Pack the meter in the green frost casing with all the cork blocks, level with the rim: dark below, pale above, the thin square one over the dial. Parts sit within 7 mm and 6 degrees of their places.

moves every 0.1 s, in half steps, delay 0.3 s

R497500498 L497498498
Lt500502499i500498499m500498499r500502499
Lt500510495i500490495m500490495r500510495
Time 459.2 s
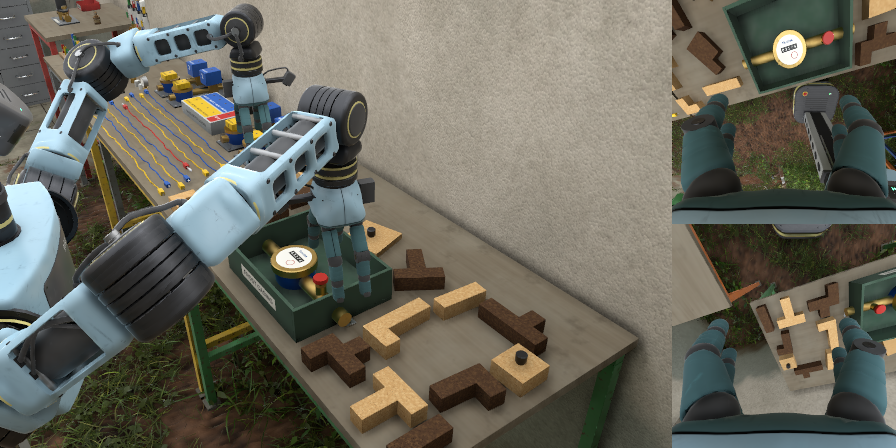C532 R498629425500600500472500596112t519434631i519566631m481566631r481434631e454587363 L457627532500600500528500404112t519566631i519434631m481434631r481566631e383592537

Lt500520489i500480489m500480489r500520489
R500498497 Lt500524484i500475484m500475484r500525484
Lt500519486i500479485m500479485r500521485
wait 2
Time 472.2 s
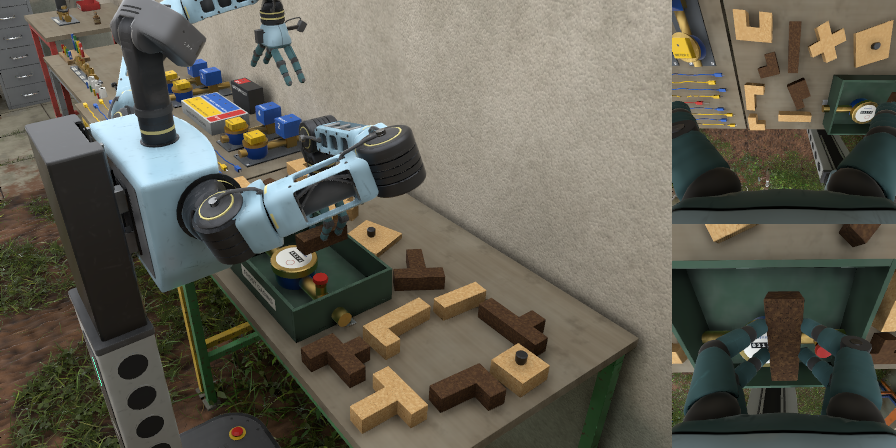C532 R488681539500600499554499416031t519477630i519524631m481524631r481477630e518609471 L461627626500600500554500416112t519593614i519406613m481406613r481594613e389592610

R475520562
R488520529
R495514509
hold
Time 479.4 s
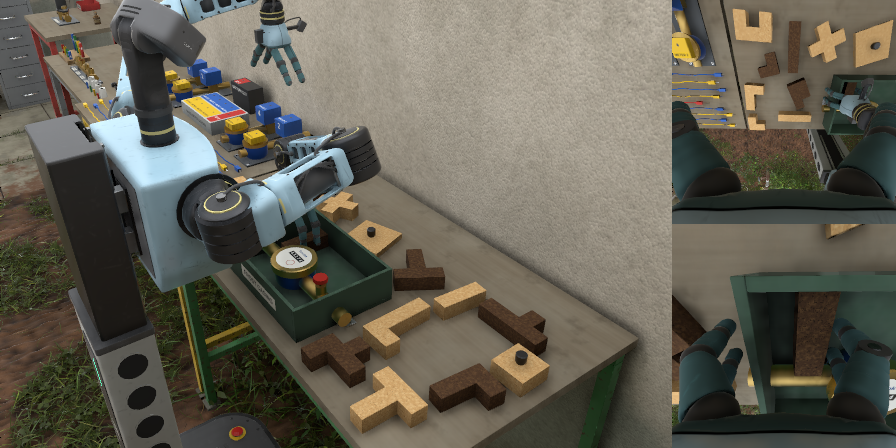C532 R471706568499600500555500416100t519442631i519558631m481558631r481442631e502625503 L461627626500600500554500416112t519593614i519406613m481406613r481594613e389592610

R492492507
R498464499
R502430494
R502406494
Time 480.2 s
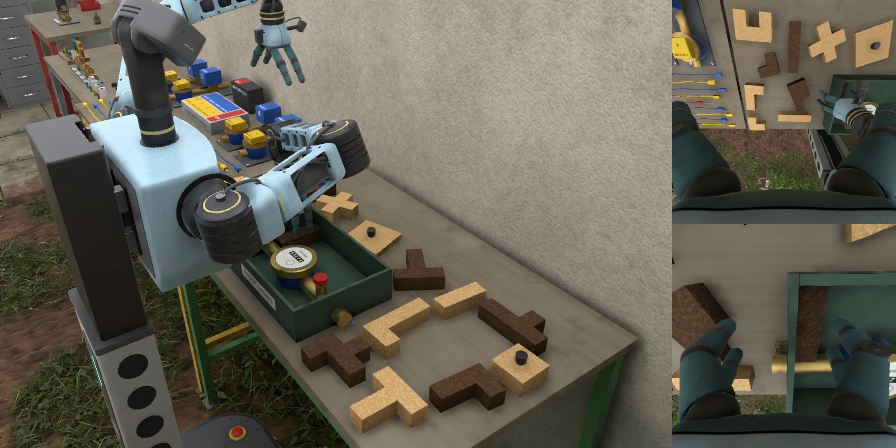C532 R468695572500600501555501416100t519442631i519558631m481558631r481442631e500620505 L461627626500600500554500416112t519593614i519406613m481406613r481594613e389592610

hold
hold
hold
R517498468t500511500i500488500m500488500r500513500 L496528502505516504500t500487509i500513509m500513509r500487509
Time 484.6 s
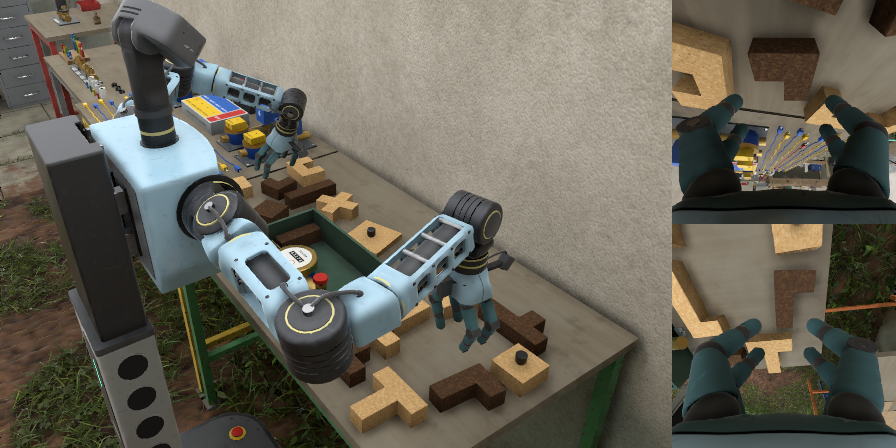C532 R549678443500600500547500412046t519469631i519531631m481531631r481469631e490636395 L453697641469591529431500427085t519551631i519449631m481449631r481551631e397622621

L497536500e506526502
hold
hold
hold
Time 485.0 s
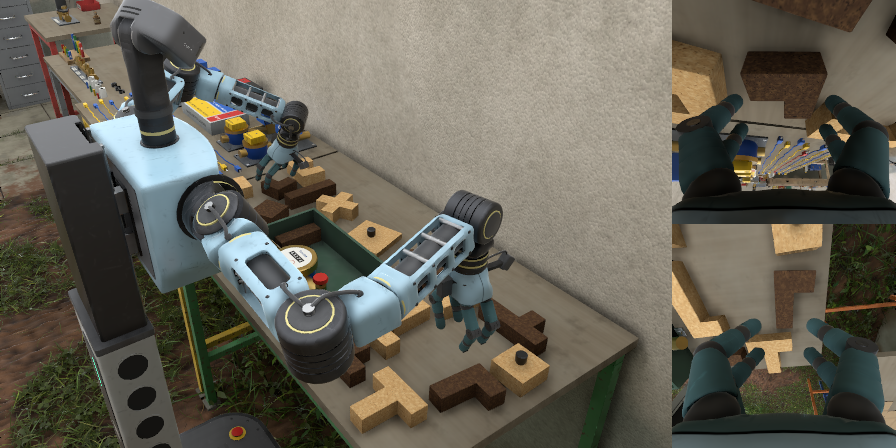C532 R549678443500600500547500412046t519469631i519531631m481531631r481469631e490636395 L453705641468590529431500427085t519551631i519449631m481449631r481551631e400625621

hold
Lt500493500i500506500m500506500r500494500
Lt500496501i500506501m500506501r500494501
Lt500484500i500524499m500524499r500476499
Lt500495500i500505500m500505500r500495500
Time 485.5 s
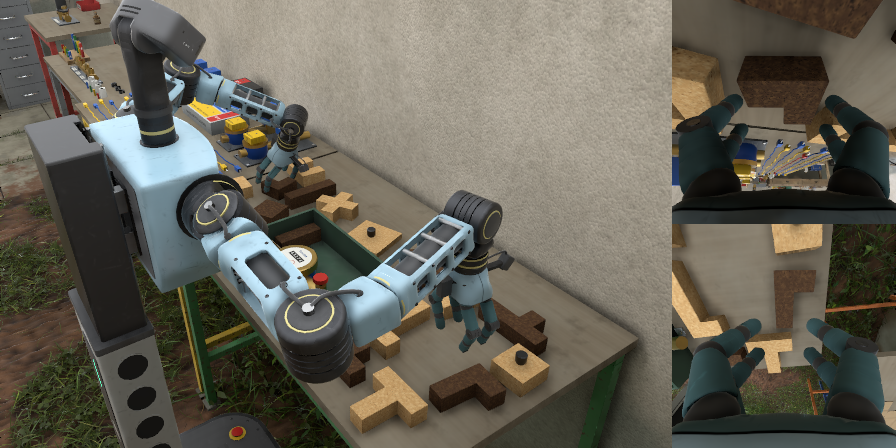C532 R549678443500600500547500412046t519469631i519531631m481531631r481469631e490636395 L453707641469590529431500427085t519551631i519449631m481449631r481551631e399627621

Lt500502500i500499500m500504500r500496500
Lt500489499i500517498m500511498r500489498
Lt500476497i500538493m500532492r500468492
Lt500464491i500552482m500546481r500454481
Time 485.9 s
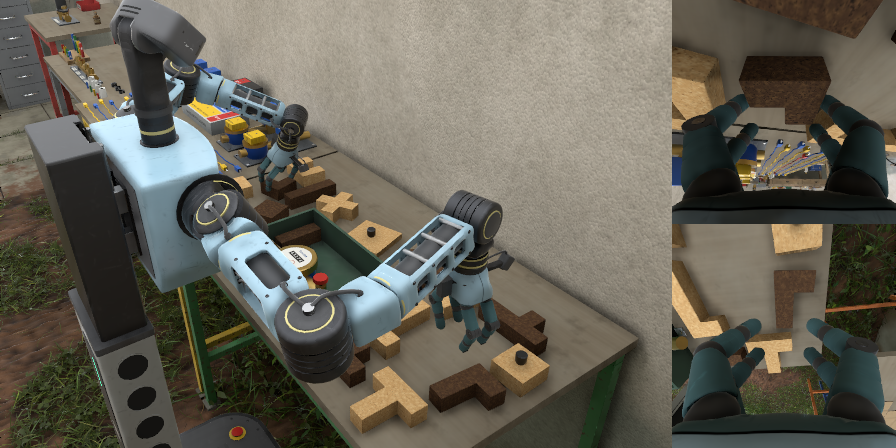C532 R549678443500600500547500412046t519469631i519531631m481531631r481469631e490636395 L453707641469590529431500427070t519544631i519457631m481464631r481536631e399627621

Lt500470494i500545487m500531488r500469488
Lt500478497i500536492m500504499r500496499
Lt500486500i500525497m500486507r500514507
Lt500491500i500518498m500480507r500520507
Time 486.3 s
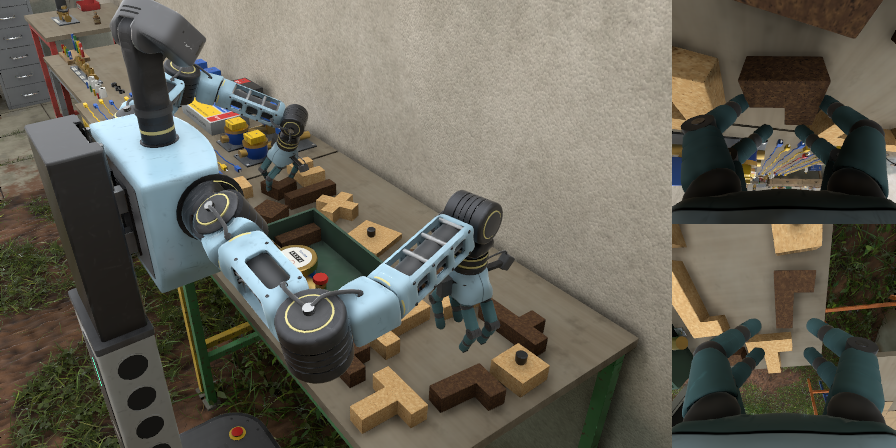C532 R549678443500600500547500412046t519469631i519531631m481531631r481469631e490636395 L453707641469590529431500427068t519541631i519458631m481494623r481506623e399627621

Lt500494500i500513499m500479506r500521506
Lt500495500i500509500m500483503r500517503
Lt500496500i500507500m500488502r500512502
L498480499t500498500i500505500m500490501r500510501
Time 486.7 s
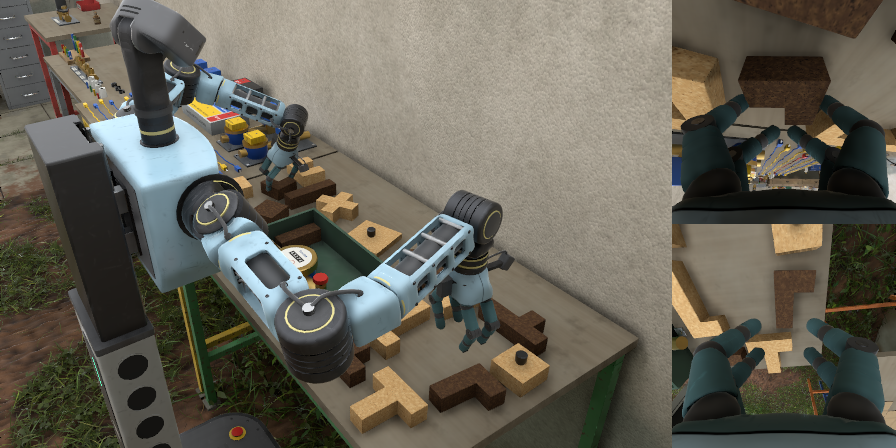C532 R549678443500600500547500412046t519469631i519531631m481531631r481469631e490636395 L453707641469590529431500427069t519543631i519458631m481481629r481519629e399627621

L498446496500498500500i500504500m500492500r500508500
L503420470498492496500t500496501i500508500m500499500r500501500
L510418425496480495500t500491500i500514499m500507499r500493499
L517430382496468492500t500485499i500522497m500517497r500483497
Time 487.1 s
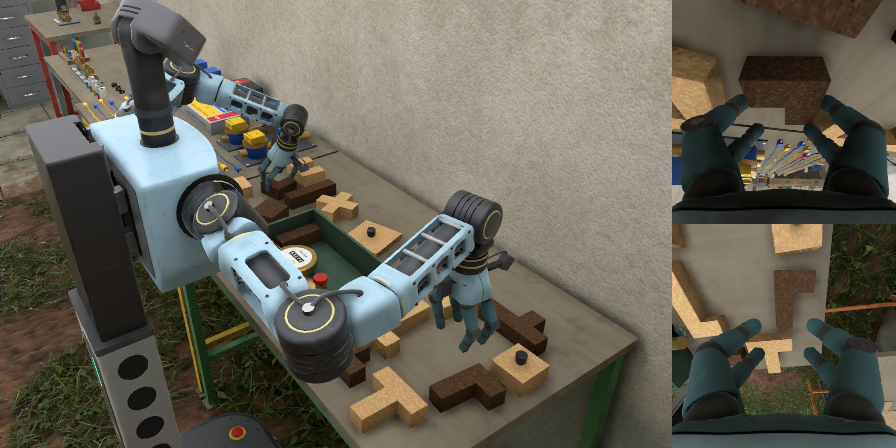C532 R549678443500600500547500412046t519469631i519531631m481531631r481469631e490636395 L453706641469590529431500427071t519544631i519457631m481468631r481532631e399627621

L521446355495460491500t500479497i500531494m500524494r500477494e528476494
L522454343493456492500t500483498i500527496m500515496r500485496
L521460337493456492500t500488499i500520498m500500501r500500501
L521462337492454494500t500492500i500514499m500488503r500511503
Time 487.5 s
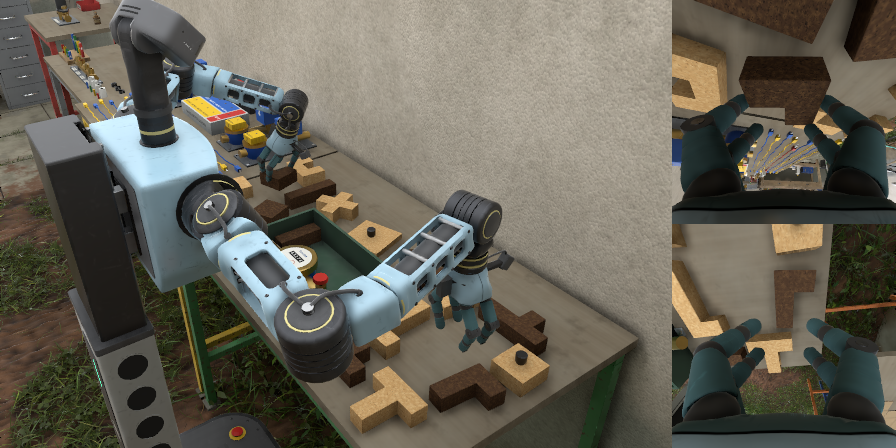C532 R548678443500600500547500412046t519469631i519531631m481531631r481469631e490636395 L454694631469592526438501422070t519543631i519457631m481470630r481530630e398623621

L521464337494454495500t500495501i500511500m500484504r500515504
L521468337492454497500t500496500i500508500m500486502r500514502e567482478
L521474335491454498500t500497500i500506500m500489501r500511501e575480472
L522480333491454498500t500497500i500504500m500492500r500508500
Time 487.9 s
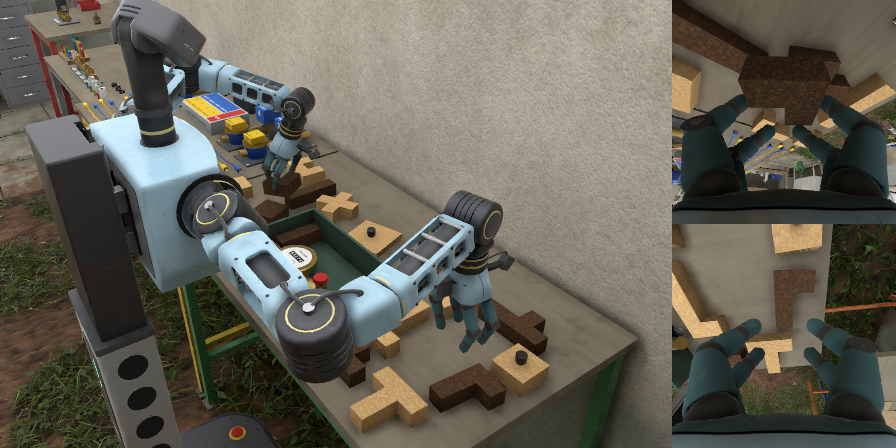C532 R549678443500600500547500412046t519469631i519531631m481531631r481469631e490635395 L459686605469594516459502409069t519543631i519457631m481480629r481520629e404619619

L522486333491452498500t500495500i500507500m500498500r500502500
L522490333492452501500t500491500i500513499m500506499r500494499
L522492333492452501500t500486500i500522498m500515498r500485498e587496446
L522494330492452504500t500483499i500526497m500518497r500482497e587496439
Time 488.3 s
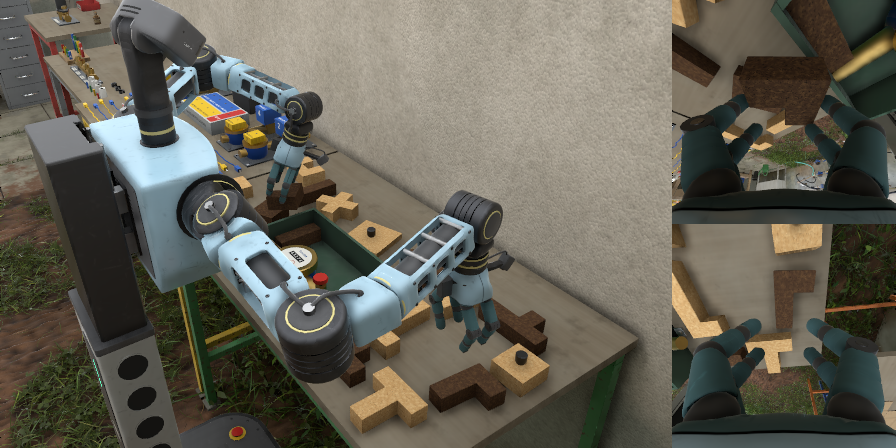C532 R549678443500600500547500412046t519469631i519531631m481531631r481469631e490636395 L463682578468595504484499401071t519544631i519457631m481466631r481534631e416616615

L522496330492452504500t500482498i500526496m500515497e585498432
L521496332491454505500t500486499i500520498m500503500r500497500e583502425
L522496333492454507500t500489500i500516499m500494502r500506502e578504418
L522496333491454508500t500492500i500513499m500489502r500510502e573506412
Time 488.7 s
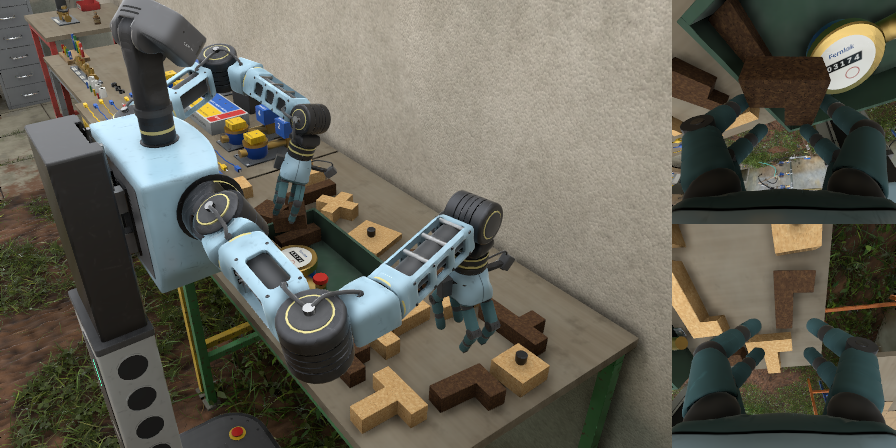C532 R549678443500600500547500412046t519469631i519531631m481531631r481469631e490636395 L467680550468594493510496401069t519543631i519457631m481476629r481524629e431615607

L522496333491454508500t500493500i500511500m500489502r500511502
L516502354491460508500t500494500i500510500m500491501r500509501
L512512389494468505500t500495500i500509500m500493501r500507501
L508520430495480504500i500508500r500505500
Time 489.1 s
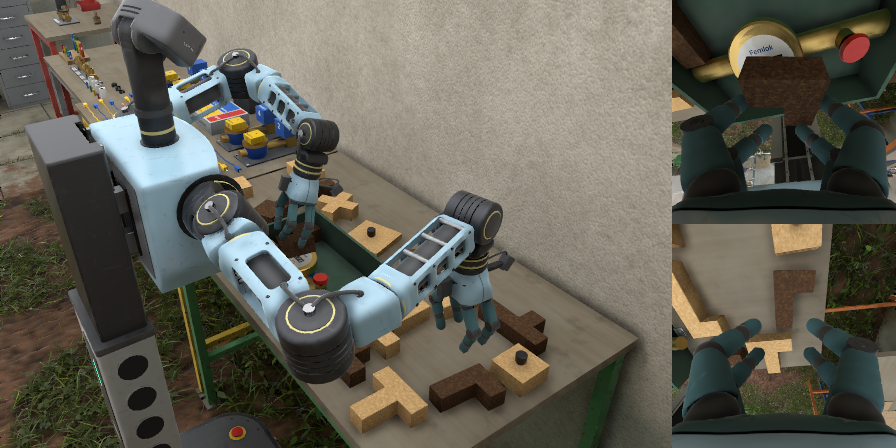C532 R549678443500600500547500412046t519469631i519531631m481531631r481469631e490636395 L471680523467593482536494407070t519543631i519457631m481477630r481523630e444615593

L504520465m500497500
L500514487t500493500i500511500m500501500r500499500
L498508496498498499500t500491500i500516499m500506499r500494499
Lt500489500i500519499m500509499r500491499
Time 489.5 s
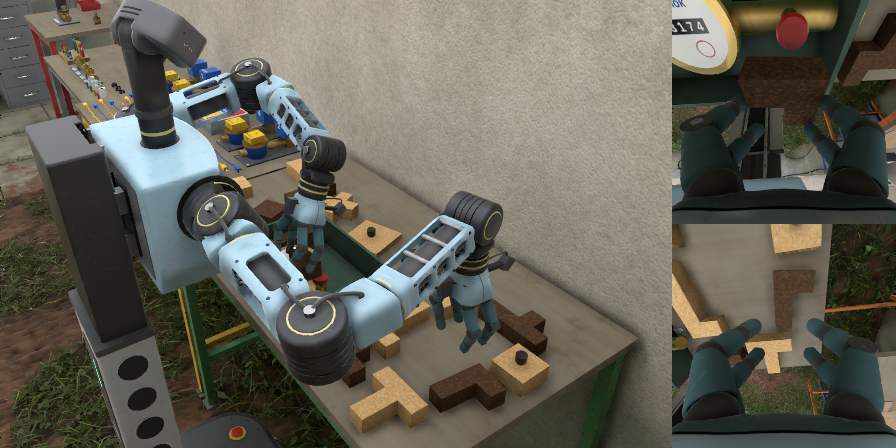C532 R549678442500600500547500412046t519469631i519531631m481531631r481469631e490636395 L474681502468591473553494415070t519543631i519456631m481468631r481532631e452617581

Li500517499m500507499r500493499
Lt500491500i500515499m500501500r500498500
Lt500493500i500512499m500497500r500503500
L496500502t500494500i500510500m500494501r500506501
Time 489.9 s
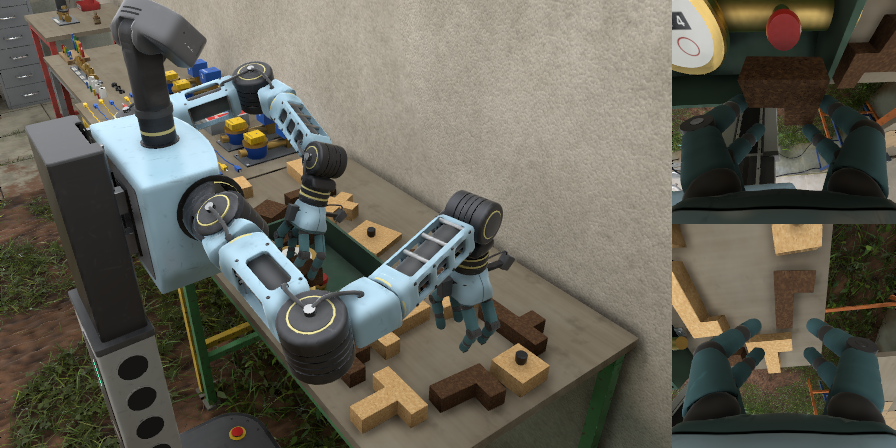C532 R549678443500600500547500412046t519469631i519531631m481531631r481469631e490636395 L475683501468590471555493416070t519543631i519457631m481471631r481529630e453618580

L490502503501500498500t500495500i500509500m500493501r500507501
L486508502502500497500i500508500
L486524502m500496500r500504500
L490544500t500493500i500511500m500501500r500499500
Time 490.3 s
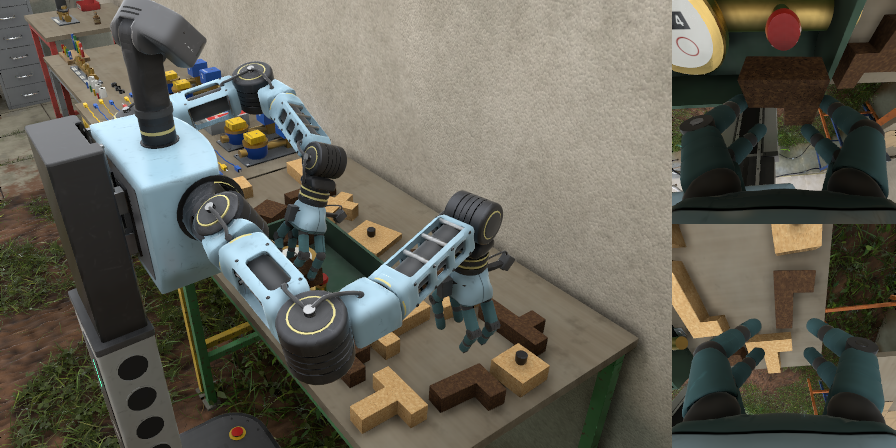C532 R549678443500600500547500412046t519469631i519531631m481531631r481469631e490636395 L474683501468590472555493417070t519543631i519456631m481470631r481530631e452618580

L494558501t500490500i500517499m500507499r500493499
L497564500t500488499i500520498m500510498r500490498
L497566500i500519498
L498564499t500490500i500516499m500502500r500498500
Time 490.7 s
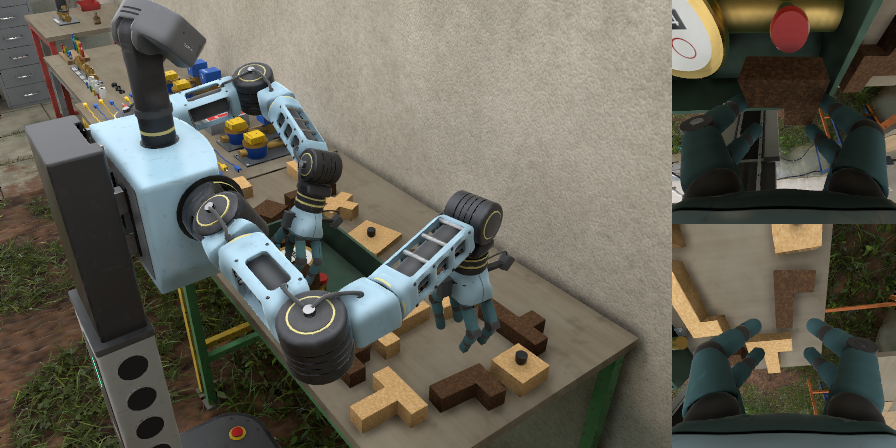C532 R549678442500600500547500412046t519469631i519531631m481531631r481469631e490636395 L473689501469591472555493416070t519543631i519456631m481468631r481531631e453620580

L498556499t500492500i500513500m500497501r500504501
L500546500t500494500i500511500m500494501r500506501
L500528500t500494500i500510500m500493501r500507501
Lt500495500i500509500
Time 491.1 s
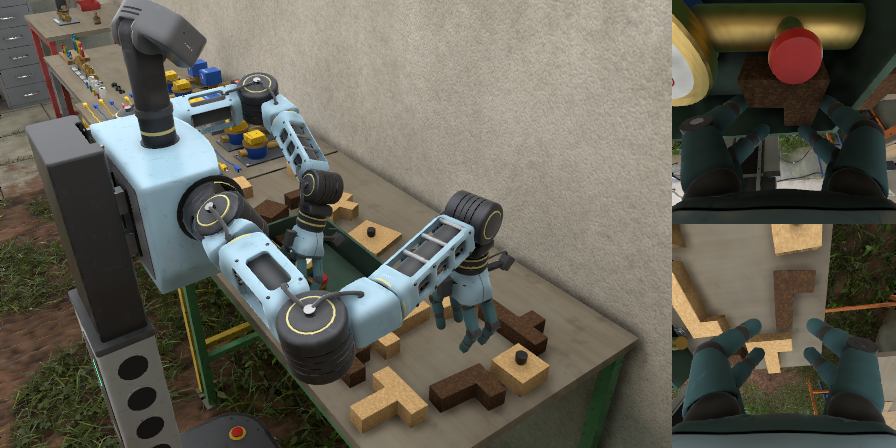C532 R549678443500600500547500412046t519469631i519531631m481531631r481469631e490636395 L473699500469591472554493416070t519542631i519457631m481475630r481525630e454624579

Li500508500m500495500r500505500
L497500500i500509500m500498500r500502500
Lt500492500i500513500m500503500r500497500
Lt500490500i500518499m500508499r500492499
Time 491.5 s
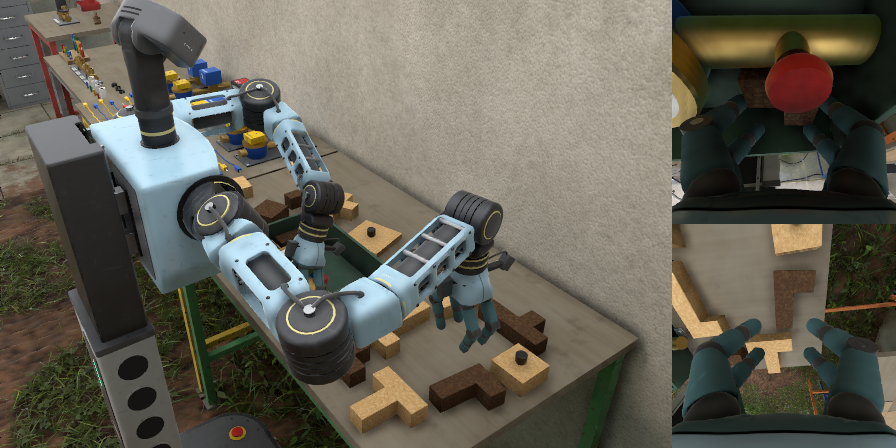C532 R549678443500600500547500412046t519469631i519531631m481531631r481469631e490636395 L473704500469591472554493416070t519543631i519456631m481468631r481532631e455627578

Lt500512500i500490500m500484500r500516500
Lt500519498i500487499r500518500
Lt500524496i500485498
Lt500507499i500493499m500490500r500510500
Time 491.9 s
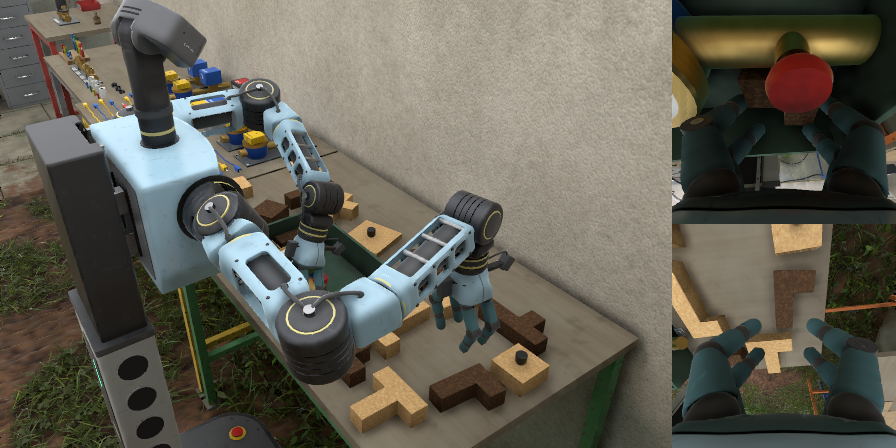C532 R549678443500600500547500412046t519469631i519531631m481531631r481469631e490636395 L473704500469591473555493416071t519544631i519456631m481470631r481530631e455627578

Lt500497500i500502500m500495500
Lt500490500i500507501
Lt500489500
Li500503501
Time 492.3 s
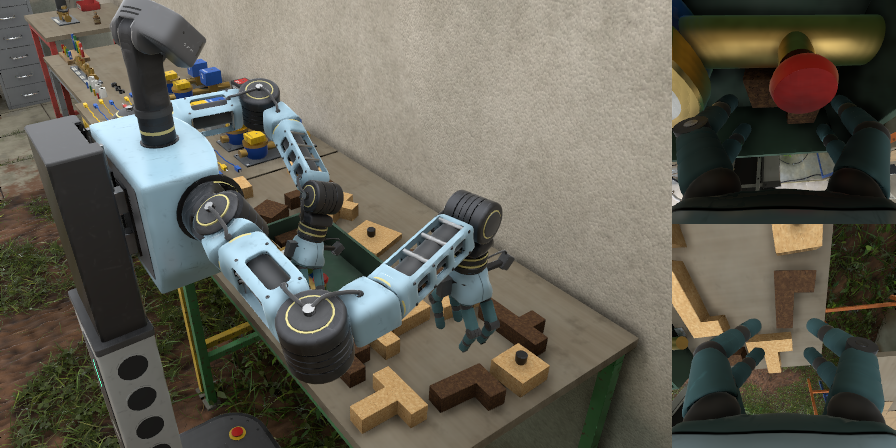C532 R549678443500600500547500412046t519469631i519531631m481531631r481469631e490636395 L473704501469591473555493417096t519557631i519445630m481452631r481548631e455627578

Li500501500
hold
hold
Li500499500
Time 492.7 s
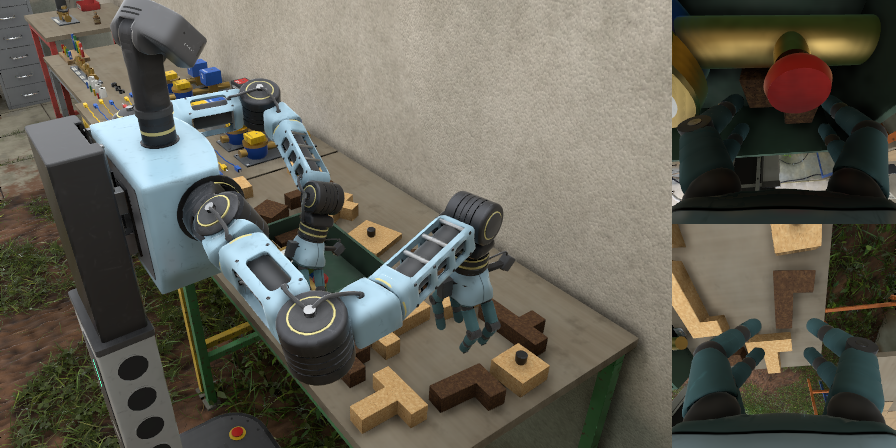C532 R549678442500600500547500411046t519469631i519531631m481531631r481469631e490636395 L473704500469591472555493416079t519546631i519450631m481450631r481550631e455627578

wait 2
L502482507t500504501i500501500
L507462510i500501500
L510440513
L507428510t500501500
L504422505
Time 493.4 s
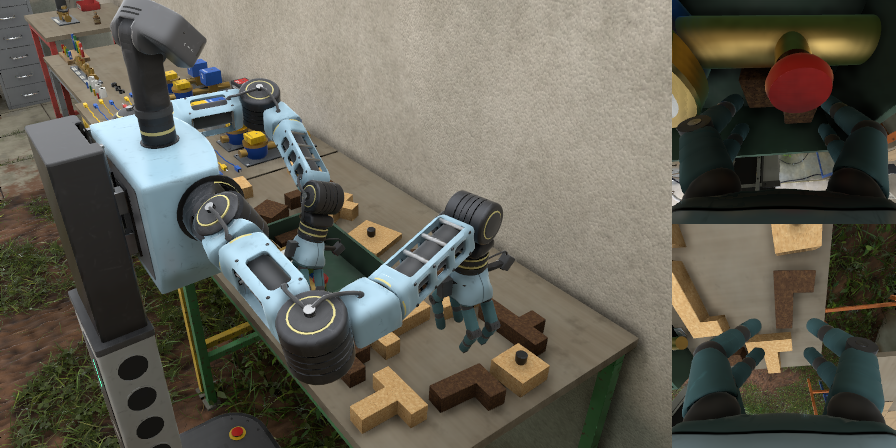C532 R549678442500600500547500412046t519469631i519531631m481531631r481469631e490636395 L474702501469591472555493416081t519547631i519450631m481450631r481550631e454626579

L500424503
L497446500
L497470500
L497490500500500500500
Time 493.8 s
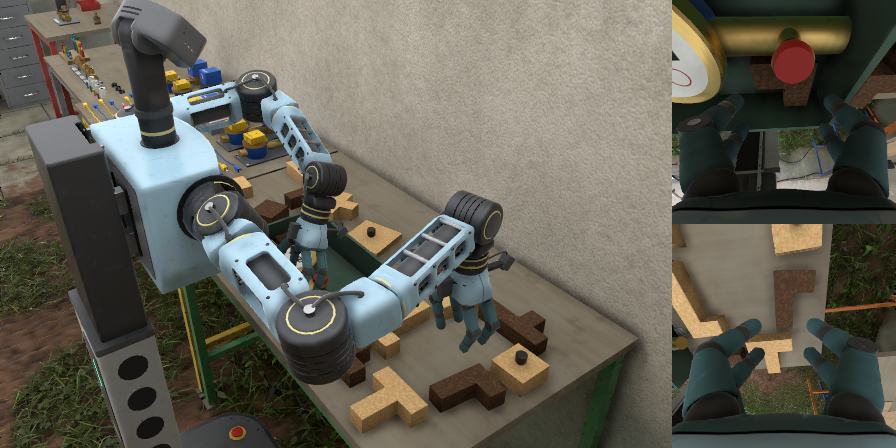C532 R549678443500600500547500412046t519469631i519531631m481531631r481469631e490636395 L475692502470591472555493417083t519549631i519450631m481450631r481550631e453622581

hold
hold
hold
L494500498497496478500t500509500i500492500m500492500r500508500e487472513
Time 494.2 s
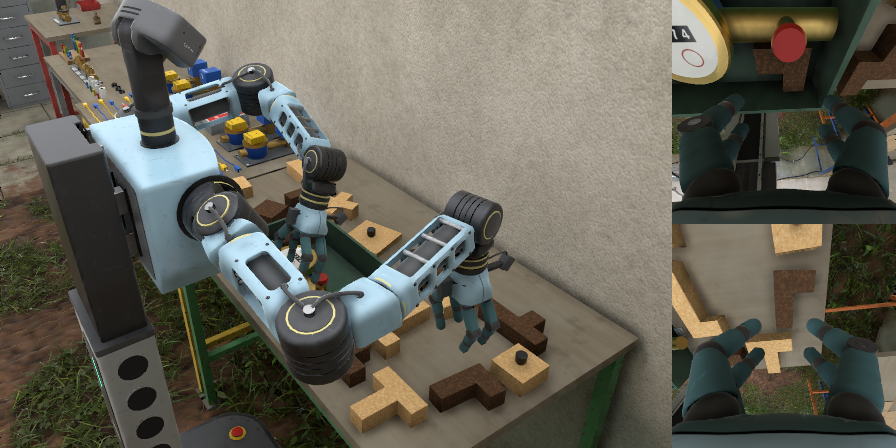C532 R549678442500600500547500412046t519469631i519531631m481531631r481469631e490636395 L475686502470591473554493416083t519549631i519450631m481450631r481550631e452619581

L491502495494492455500
L486504495491486430500
L485508493488484420500i500496500
L483514492487488432500
